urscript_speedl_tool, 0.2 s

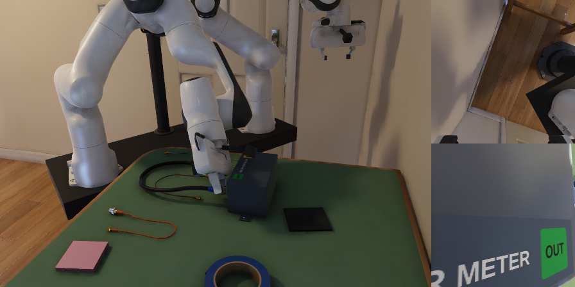R -9 452 704, 20 77 -61, -25 -56 -79, 26. L 444 289 1338, 1 99 -16, -100 0 -5, 80. Camera 495, -2 43 90, 100 4 0

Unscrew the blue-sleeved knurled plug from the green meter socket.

speedl(in_tool([0.001, 0.003, 0.003, 0.82, 0.01, 0.35]), a=5) # right
rq_move(160) # right
speedl(in_tool([0.000, 0.000, 0.000, 0.00, 0.00, 0.00]), a=5) # left
rq_move(0) # left
